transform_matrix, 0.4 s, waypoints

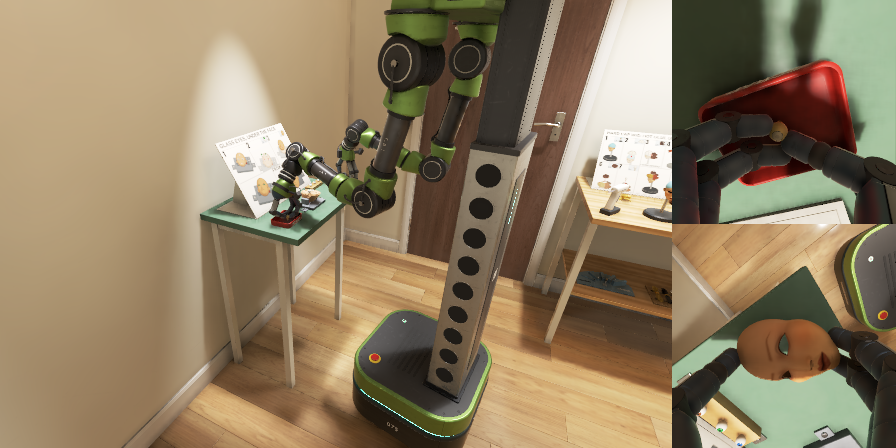R 533 -189 848, -1 0 -100, -94 34 1, 71, tips 0 -45 145, 12 44 147, -12 43 147. L 517 224 812, 0 0 -100, 21 98 0, 0, tips 0 7 128, 12 -16 131, -12 -1 128. Base. Camera -299 1049 1381, 52 -72 -46, -81 -59 1
right matrix: -0.345 -0.939 -0.007 0.533 -0.939 0.345 0.000 -0.189 0.003 0.007 -1.000 0.848; gripper: 0.071; thumb: 0.000 -0.045 0.145; index: 0.012 0.044 0.147; middle: -0.012 0.043 0.147
left matrix: -0.978 0.209 0.000 0.517 0.209 0.978 0.003 0.224 0.001 0.003 -1.000 0.812; gripper: 0.000; thumb: 0.000 0.007 0.128; index: 0.012 -0.016 0.131; middle: -0.012 -0.001 0.128
base: 0.000 0.000 0.000

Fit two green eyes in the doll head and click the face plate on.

right matrix: -0.343 -0.939 -0.006 0.533 -0.939 0.343 0.003 -0.189 -0.001 0.007 -1.000 0.848; gripper: 0.056; thumb: 0.000 -0.019 0.140; index: 0.012 0.022 0.144; middle: -0.012 0.022 0.144
left matrix: -0.979 0.202 0.003 0.516 0.202 0.979 -0.001 0.224 -0.003 -0.001 -1.000 0.812; gripper: 0.009; thumb: 0.000 0.013 0.128; index: 0.012 -0.022 0.130; middle: -0.012 -0.009 0.128
